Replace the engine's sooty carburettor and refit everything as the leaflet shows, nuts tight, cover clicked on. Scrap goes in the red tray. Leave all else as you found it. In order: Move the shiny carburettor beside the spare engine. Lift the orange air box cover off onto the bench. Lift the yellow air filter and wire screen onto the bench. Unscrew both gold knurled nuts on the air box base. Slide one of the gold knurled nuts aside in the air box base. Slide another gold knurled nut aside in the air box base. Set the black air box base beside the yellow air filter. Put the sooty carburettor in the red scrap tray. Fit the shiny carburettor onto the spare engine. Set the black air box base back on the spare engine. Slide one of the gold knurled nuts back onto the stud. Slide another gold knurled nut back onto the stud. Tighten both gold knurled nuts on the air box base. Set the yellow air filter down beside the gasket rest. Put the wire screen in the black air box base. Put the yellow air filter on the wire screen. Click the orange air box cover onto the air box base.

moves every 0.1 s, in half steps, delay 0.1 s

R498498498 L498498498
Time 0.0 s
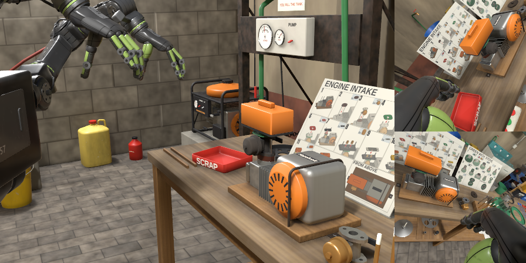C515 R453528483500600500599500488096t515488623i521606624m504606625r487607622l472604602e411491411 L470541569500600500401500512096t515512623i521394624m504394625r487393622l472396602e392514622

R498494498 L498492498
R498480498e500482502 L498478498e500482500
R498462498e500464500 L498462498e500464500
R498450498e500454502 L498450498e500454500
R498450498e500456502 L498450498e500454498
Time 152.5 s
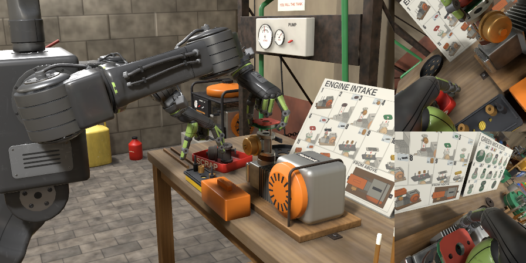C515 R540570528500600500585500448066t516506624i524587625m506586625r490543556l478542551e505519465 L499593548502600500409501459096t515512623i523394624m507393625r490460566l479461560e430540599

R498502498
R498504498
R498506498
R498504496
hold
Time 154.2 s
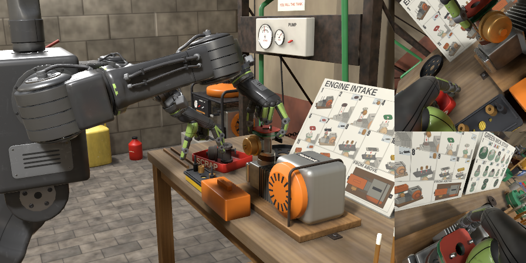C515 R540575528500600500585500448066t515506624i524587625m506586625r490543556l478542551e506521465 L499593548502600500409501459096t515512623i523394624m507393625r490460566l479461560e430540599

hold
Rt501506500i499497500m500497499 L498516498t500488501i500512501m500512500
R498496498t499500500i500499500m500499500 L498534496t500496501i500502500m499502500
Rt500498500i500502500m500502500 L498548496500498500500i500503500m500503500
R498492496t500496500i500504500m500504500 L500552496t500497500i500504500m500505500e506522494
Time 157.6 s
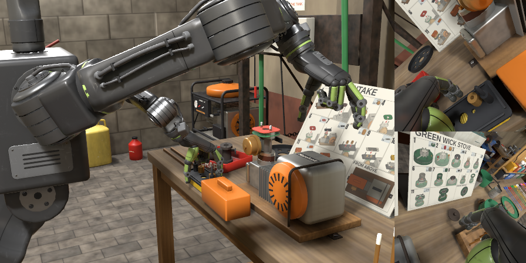C515 R562553466500600500585500448096t515491624i523602625m506603625r490541566l479539559e511505408 L499610547501600500409502458080t515501624i524406625m506406625r490460566l478461560e431549597

R498498500 Lt500495500i500504500m500505500
Lt500495500i500498500m500503500
Lt500499500
Lt500496501i500503500m500503500r500500499
L498498500t500491500i500507500m500505499r500500497l501500498
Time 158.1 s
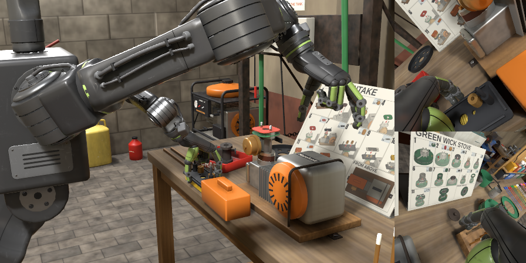C515 R562553466500600500585500448096t515491624i523602625m506603625r490541566l479539559e511505408 L499610547501600500409502458067t515495624i524412626m506414626r490460566l478461560e431549597

Lt500486500i500508500m500507499
L498492500r500500497l501500497
L498478500i499507500m500507499r500500497
L498466500l501500497
L498460498r500500497
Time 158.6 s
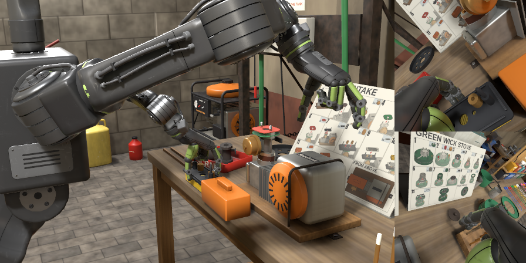C515 R562553466500600500585500448096t515491624i523602625m506603625r490541566l479539559e511505408 L499608548502600500409502458064t515494625i524415626m507415625r490460562l479461556e430548598

L500448498l500500498
L504428498r500499497l500500498
L508414496e510454501
L514404493t501487499r500499498l500499498e516446497
L523400487502498500500
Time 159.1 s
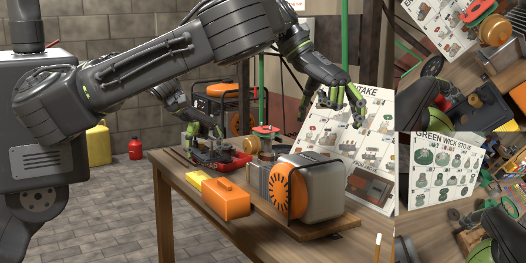C515 R562553466500600500585500448096t515491624i523602625m506603625r490541566l479539559e511505408 L501590547502600500409502458064t515494625i523416626m507415625r490459558l479461553e431540598

L533400484r499499498
R498500498 L543410478
L556420473r500499499l500499499
L568434466e559462457
L578450462e565468446
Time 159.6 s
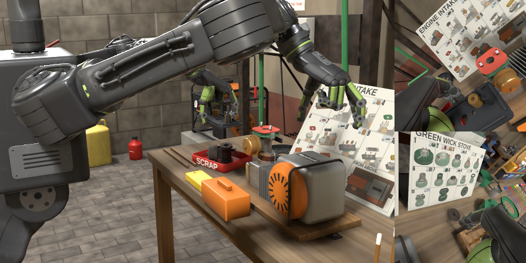C515 R562553466500600500585500448096t515491624i523602625m506603625r490541566l479539559e511505408 L513566541501600500409501458063t515494624i523415626m507415625r490458556l478459551e442528592

L585468459e566484442
L587486459e564494438
L578500462e556502441
L564508470e543506450
L543516480e528508466
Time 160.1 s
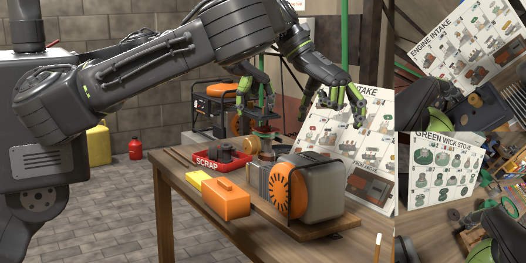C515 R563553466500600500585500448096t515491624i523602625m506603625r490541566l479539559e511505408 L536561531500600500409500458063t515494624i523415626m507415625r490458556l478459551e459523577

L521522491
L506520498
hold
hold
L496498500
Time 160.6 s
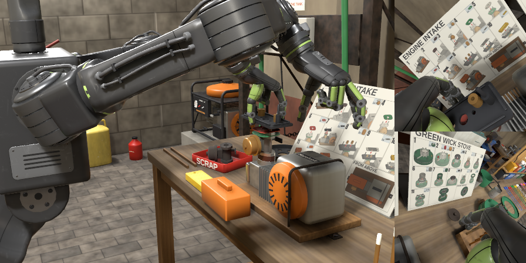C515 R562553466500600500585500448096t515491624i523602625m506603625r490541566l479539559e511505408 L541565529501600500409501458063t515494624i523415626m507415625r490458556l478459551e463525572

hold
L498500500
L498500502500502500500
L498502502
L498502500
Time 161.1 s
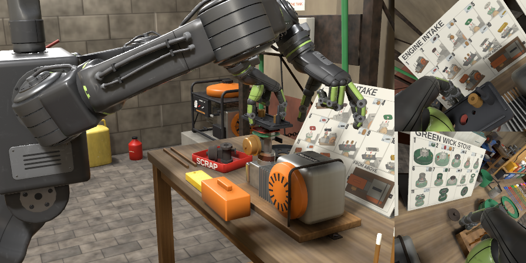C515 R562553466500600500585500448096t515491624i523602625m506603625r490541566l479539559e511505408 L541566529501600500409501459063t515494624i523415626m507415625r490458556l478459551e463525572

L498502500
L496504500
L496504500
L498504502
L498506502
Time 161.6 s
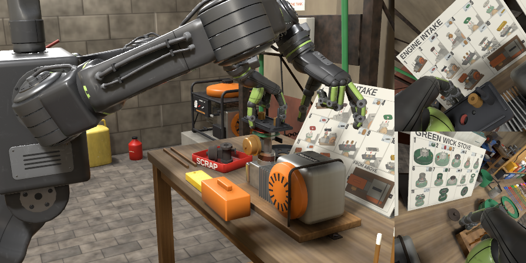C515 R562553466500600500585500448096t515491624i523602625m506603625r490541566l479539559e511505408 L541568528501600500409501459063t515494624i523415626m507415625r490458556l478459551e463526572

L496508500
L496508500
L498508500
L498506500
L496504500
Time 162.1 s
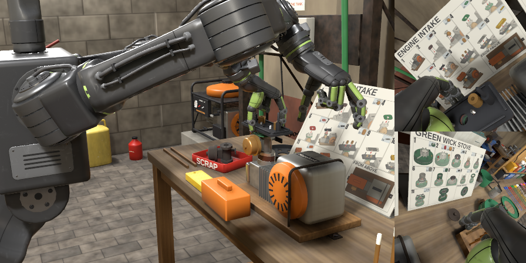C515 R562553466500600500585500448096t515491624i523602625m506603625r490541566l479539559e511505408 L541571529501600500409501458063t515494624i523415626m507415625r490458556l478459551e463528572

hold
L498498500t500490500i500506499m500507499r499499499l500499500
Lt500492500i500505499m500506499
Lt500491500
Li500505500
hold
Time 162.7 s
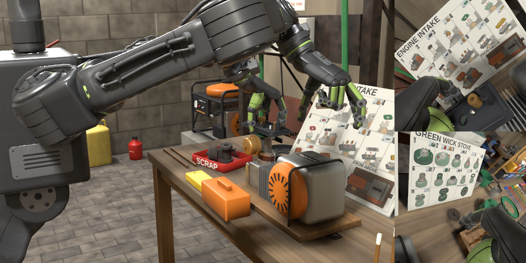C515 R562553466500600500585500448096t515491624i523602625m506603625r490541566l479539560e511505408 L541571528501600500409501459063t515494624i524416625m507416625r489457555l478458551e463528572

hold
Lm499505500
L496496502t500495500i500502500m500503500
Lt500501500i500499500m501500500
Lt500503500i500498500m500498500
L498494500t500504500i500496500m500496500
L498484500t500504500i500496500m500496500
L498476500t500501500i500495500m500495500r500501502l500501501
L500474496i500497500r500502504l500502503
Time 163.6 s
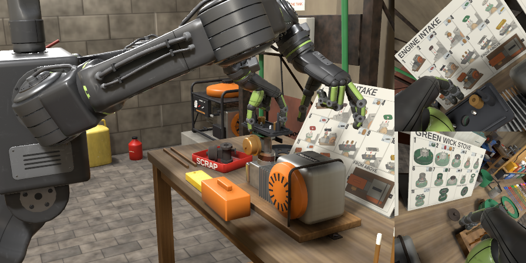C515 R562553466500600500585500448096t515491624i523602625m506603625r490541566l479539560e511505408 L541569528501600500409501459073t515499624i524411625m507411625r489457556l478458551e463528572

L505476490r501503505l501502506
L513484483t500499500r500501506l501501503
L520494473l500500502
L520498471500500502500r500500502l500500502
L515498477r500500502
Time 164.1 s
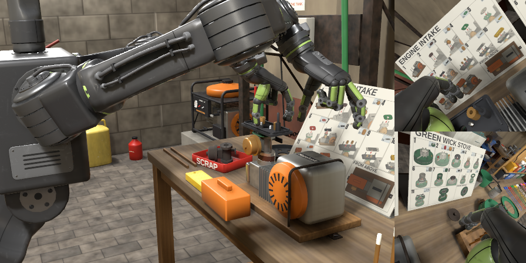C515 R562553466500600500585500448096t515491624i523602625m506603625r490541566l479539560e511505408 L545565524501600500409501459074t515498624i524409625m507409625r490459563l478460556e466526567

L507496486r500500502
Lr500500502l500500502
Lr500500502
hold
Ll501501501
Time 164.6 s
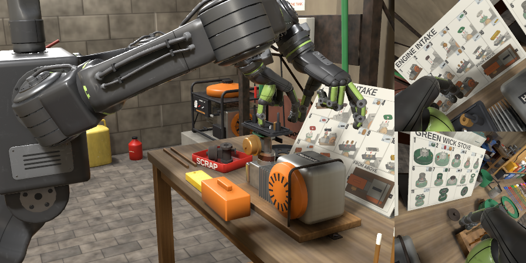C515 R562553466500600500585500448096t515491624i523602625m506603625r490541566l479539560e511505408 L546565521500600500409500459074t515498624i524409625m507409625r490460566l478460559e468525563

hold
L498498502
L496500504
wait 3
L498496500t500487500i500512500m500512500
L496496500
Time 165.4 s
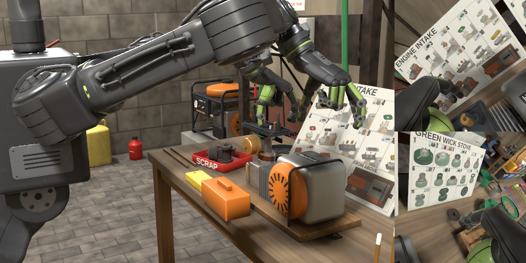C515 R562553466500600500585500448096t515491624i523602625m506603625r490541566l479539560e511505408 L546565521500600500409500459074t515498624i524409625m507409625r490460566l479461560e468526564

Lt500488500i500511500m500512500
Lt500490500i500512500m500512500
Lt500490500i500512500m500512500
L496498500t500491500i500507500m500505500
Lt500496500m500502500
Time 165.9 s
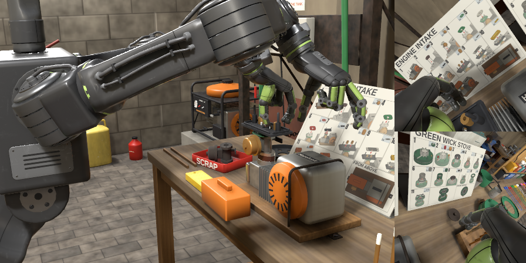C515 R562553466500600500585500448096t515491624i523602625m506603625r490541566l479539560e511505408 L546565521500600500409500459037t515480624i524428626m507428626r490460566l479461560e468526564

L496500500t500498499i500503499m499503499r500500499l500500499
Lt500497500i500503500m500503500r500501500l500500499
L498500502t500498500i500502500m500502500r500500499
L498500502t500493499i500503499m500503499r500500498l500500499
L496500502t500499500i500501500m500502500r500499500l500500501
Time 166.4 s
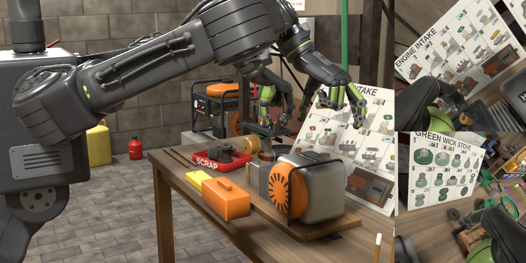C515 R562553466500600500585500448096t515491624i523602625m506603625r490541566l479539560e511505408 L546565521500600500409500459026t516474624i524433625m507433625r490460566l479461559e468526564

L496502502t500495499i500503500m500503499r500500499l501500500
Lt499502501i500498501m500499501r500500501l500500501
L498502502r500500501
Li500498500
Lt500501500m500499500
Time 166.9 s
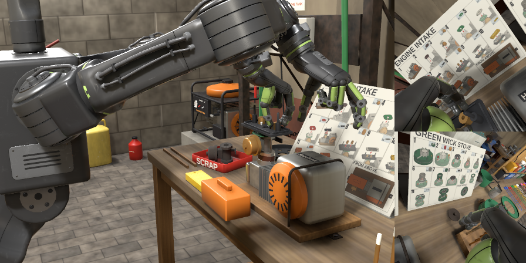C515 R562553466500600500585500448096t515491624i523602625m506603625r490541566l479539560e511505408 L546566521500600500409500459023t515472624i524434625m506434625r490460565l478461559e468526564

L496498500l501500500
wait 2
Lt500495500i500505500m500505500
hold
Lt500495500i500505500m500505500
Lt500496500i500505500m500505500
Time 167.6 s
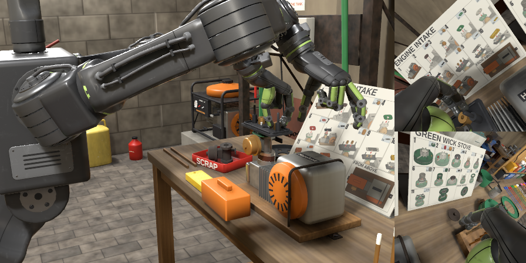C515 R562553466500600500585500448096t515491624i523602625m506603625r490541566l479539560e511505408 L546566521500600500409500459016t515469624i524438625m506437625r490460566l479461560e468526564

Lt500499500i500501500m500501500
Lt501494498i499503499m500503498r500500499l500500499
Lt501488496i499505498m500505497r500500497l500500497
Lt501487496i499506498m499506498
L498496502i499506498m499506498r500500497l501500497
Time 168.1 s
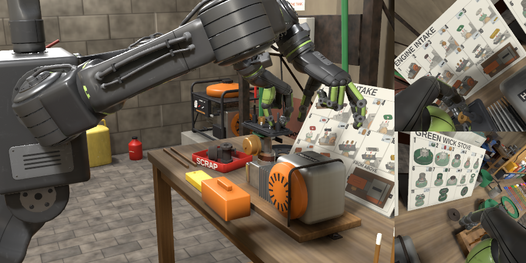C515 R562553466500600500585500448096t515491624i523602625m506603625r490541566l479539560e511505408 L546567521500600500409500459010t515465624i524440625m507440624r490460564l479461558e468526564

L498488502i499507498r500500497l501499497
L496480502
L490482505m500506498r500500497l500500498
L483486509t501488496r500500497l500500498
L479492511
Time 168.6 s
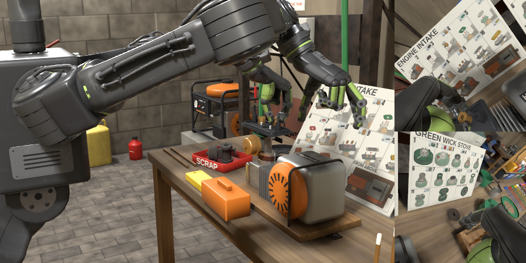C515 R562553466500600500585500448096t515491624i523602625m506603625r490541566l479539560e511505408 L545564522500600500409500459009t515465624i524441625m506441625r490460560l479460554e468525564

L479496511
L488500507r500499498l500499498
L494500504
Le498496502
Lr499499499l500499499
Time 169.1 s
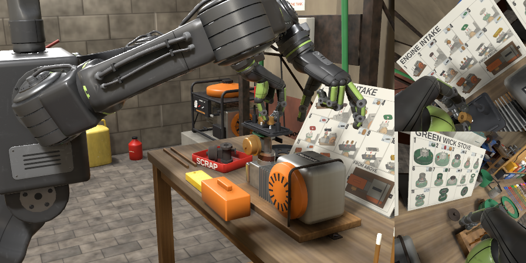C515 R562553466500600500585500448096t515491624i523602625m506603625r490541566l479539560e511505408 L542563524500600500409500459009t515465624i524441625m506441625r490459557l478459551e466525567

hold
hold
Lt500488496r500498499
L498496500
L498498498
L496498498
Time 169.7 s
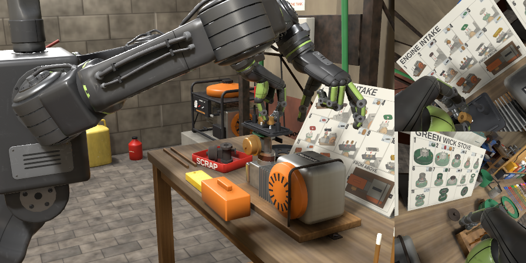C515 R562553466500600500585500448096t515491624i523602625m506603625r490541566l479539560e511505408 L542563523500600500409500459009t515465624i524441625m506441625r490457555l478458550e466524567

L496502500
L496504502
L496504502
L498504502
L498506500
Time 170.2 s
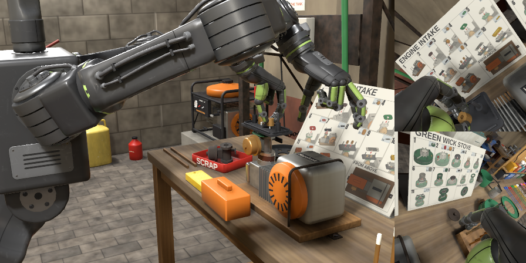C515 R562553466500600500585500448096t515491624i523602625m506603625r490541566l479539560e511505408 L542564523500600500409500459009t515465624i524441625m506441625r490457555l478458550e466525568

L496506500
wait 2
Lt501492497i499505498m500504498
Lt500497499i500502499m500502499
L496496500t500501500i500499500m500499500
Lt500503500i500497500m500497500
Lt500505500i500495500m500495500
L496498504t500510501i500490500m500490500r500502504l501502502
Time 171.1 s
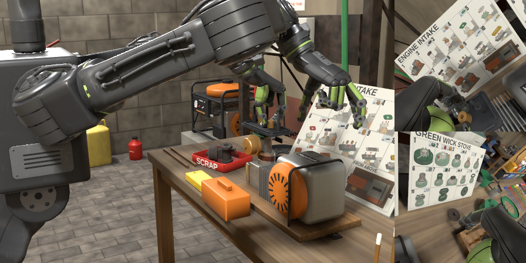C515 R562553466500600500585500448096t515491624i523603625m506603625r490541566l479539560e511505408 L542566523500600500409500459012t515466624i524439625m506439625r490457555l478458550e466526568

L489498521i500492500m500491500r500501503l500502505
L484500539m500495500r500502507l500501504
L485500551i499499500r500501503l500501506
L491500554r500503504
L493502546r500501503l501501504
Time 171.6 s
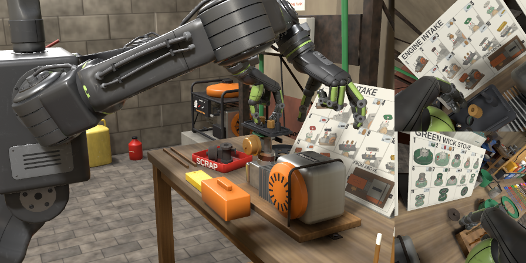C515 R562553466500600500585500448096t515491624i523602625m506603625r490541566l479539560e511505408 L540566530500600500409500459031t515476625i524430625m506430625r490459562l478460556e462526573

L494504536r500501503e483502521
L495502520e489496511
L496500506r500499502
hold
hold
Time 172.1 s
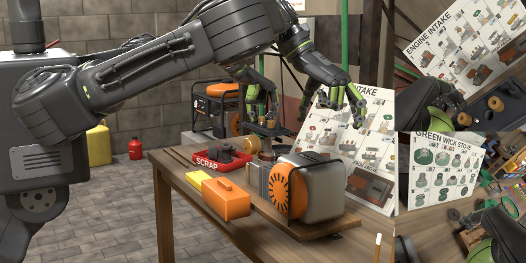C515 R562553466500600500585500448096t515491624i523602625m506603625r490541566l479539560e511505408 L539567538500600500409500459031t514476625i523430625m506430625r490460566l479461559e458527578

Lt501493500i500505500m501506500
Lt501489500i500511500m501512500
Lt500494500i500511500m500511500
Lt500495500i500502500m500499499
Lt500498499i500501499m499503498
Lt501493497i500503498m499505497r500500498l500499499
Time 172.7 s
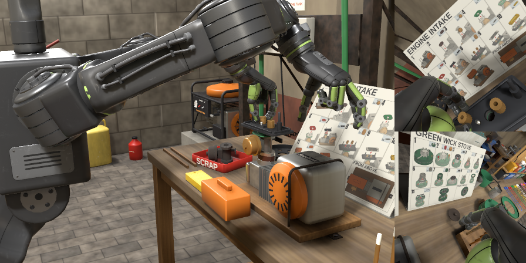C515 R563553466500600500585500448096t515491624i523602625m506603625r490541566l479539560e511505408 L539567538500600500409501458017t515468625i524437626m507435627r490460566l479461560e458527578

Lt501489496i499507498m500509497r500500497l501500497
Lt501489497i499508498m500510497r500500497l501500497
Lr500500497l501500497
L494498498r500500497l501500497
L494496498r500500497
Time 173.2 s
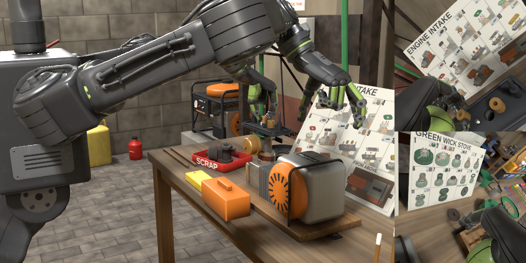C515 R563553466500600500585500448096t515491624i523602625m506603625r490541566l479539560e511505408 L539567538500600500409501458011t516461623i524436626m507435626r490460563l479461556e458527578

L496488498r500500497l500500498
L496480496r500500497l500500498
L493480490t501492497i499508498m499511496l500499498
L493486484t501489496m500507497r500499498
L493494480
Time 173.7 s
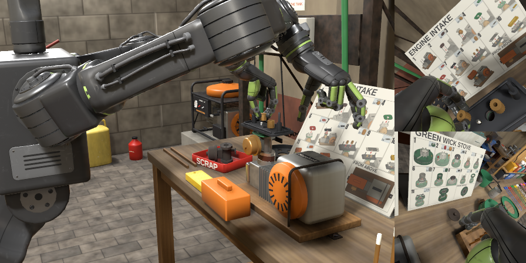C515 R562553466500600500585500448096t515491624i523602625m506603625r490541566l479539560e511505408 L539564537500600500409500459009t516462623i524439625m506437626r491460558l479461553e458525577

L495498480
L497498488i499505499m500506498r499499499l500499499
L496498496
hold
Li499506498r500499499l500499499
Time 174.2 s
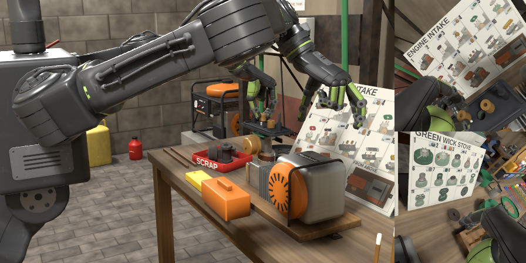C515 R562553466500600500585500448096t515491624i523602625m506603625r490541566l479539560e511505408 L538564533500600500409500459009t516462623i524439626m507437626r490459557l479459551e460525576

hold
L496498500
L494498498
L492498498
L492500500
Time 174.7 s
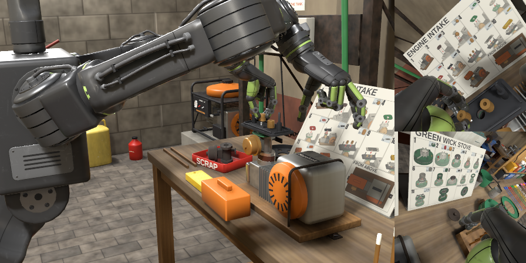C515 R562553466500600500585500448096t515491624i523602625m506603625r490541566l479539560e511505408 L538564533500600500409500459009t516462623i524439625m507437626r490458556l478458551e460525576

L496502500
L498504500
L498504500
L496506500
L496508500
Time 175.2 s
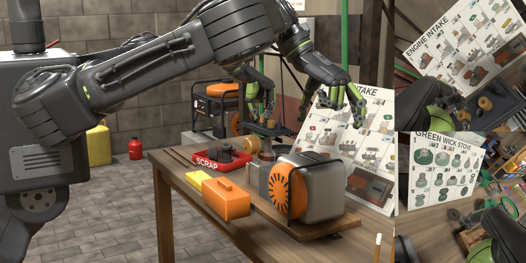C515 R562553466500600500585500448096t515491624i523602625m506603625r490541566l479539560e511505408 L537565533500600500409500459009t516462623i524439625m507437626r490458556l478458551e460526576

L496506500
hold
L496498500
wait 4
Lt502488495m499506498r500499500
Lt502489496i498505498m499505498
L496498502t501495498i499502499m500502499
L496496502t500501500i501500500m501500500r500501500
L498496500504500502500i501500500m501500500
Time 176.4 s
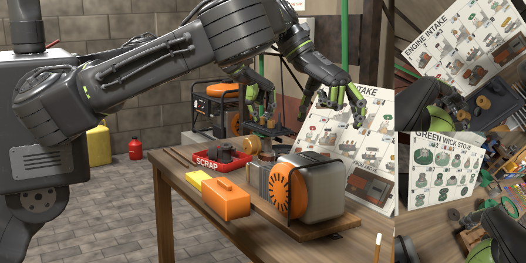C515 R562553466500600500585500448096t515491624i523602625m506603625r490541566l479539560e511505408 L537566533500600500409500459009t516462623i524438625m506437626r490457556l478458551e460526576

L500496500512500505500i500501500
L502498498518500509500
L502498496521500509500
L502498498521500509500
L502498498518500507500t500498500
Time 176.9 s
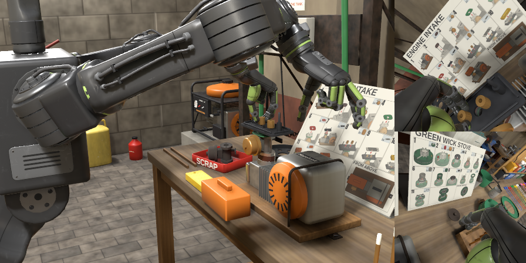C515 R562553466500600500585500448096t515491624i523602625m506603625r490541566l479539560e511505408 L537566533494599512409500459012t516464623i525438626m507437626r490458556l478458551e463524571

L503498484510500503500
L504498464t500496499
L511498445
L520498431t500499500
L527498447t500502501m500502500r500500501l500501501
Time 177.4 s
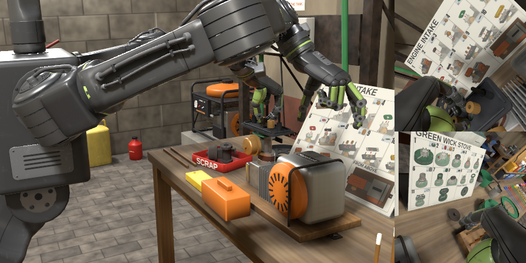C515 R562553466500600500585500448096t515491624i523602625m506603625r490541566l479539560e511505408 L540566526491597521409500459010t516462623i524437626m507436626r490458556l478458551e469523562

L527498482500502500500i499505499e514500467
L509498525t500501500m500504499r500500501e495496510
L480498561t500502500r500501504l500500501
L465498580t498502500l500500502
L462502594t490500500r500501504
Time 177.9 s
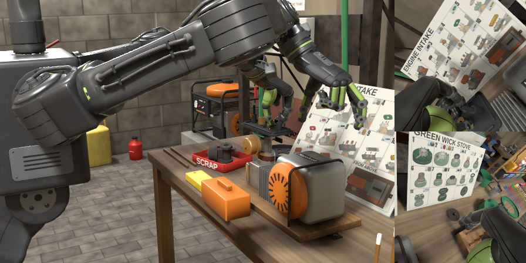C515 R563553465500600501585501448096t515491624i523602625m506603625r490541566l479539560e511505408 L544566523491598520408500460012t524466624i524439625m507438626r490459558l478459552e470522559

L464502560
L467500520r500500502l500500502
L488498471r500500502
L514496437t501500500l501502503e529490450
L527496415r500500502l501502503
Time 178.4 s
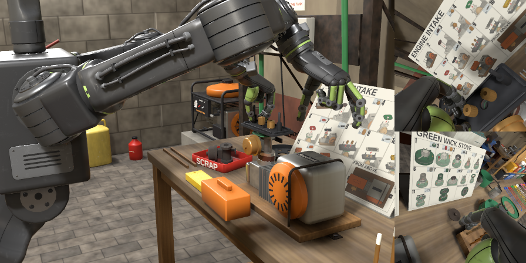C515 R562553467500600500585500448096t515491624i523602625m506603625r490541566l479539560e511505408 L536566535491597520409500459014t514467624i524436626m507438626r490459563l478459555e464523569

L529496414
L529496446m499502499l500500502
L525498481i500505499
L506498526m500504498
L482498561r500500501
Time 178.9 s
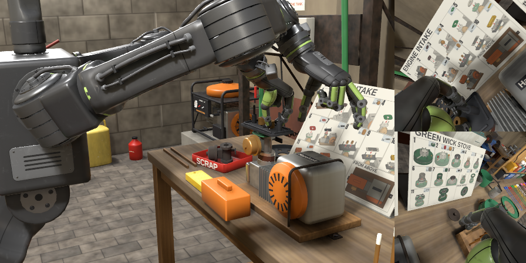C515 R562553466500600500585500448096t515491624i523602625m506603625r490541566l479539560e511505408 L545566520490597521409499459014t515467624i524439625m506438626r491459565l478461558e472522554

L467500578
L465502586t495496499e462498570
L465500552t498499500l501500501e471498548
L467498518e485496523
L488498471t498498499e509500486
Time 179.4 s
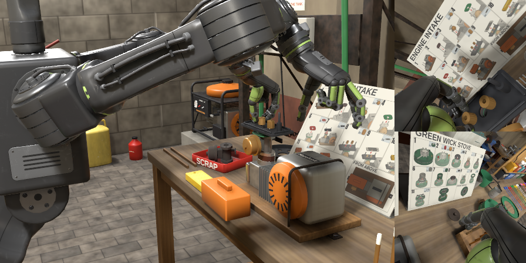C515 R562553466500600500585500448096t515491624i523602625m506603625r490541566l479539560e511505408 L538566536491598520409500459015t516469625i524439625m507439625r491460565l479461559e464522569

L512496439t500499500e529502454
L527498417e538500432
L529498414i499503499m500503499e539498422
L529496446
L525496479
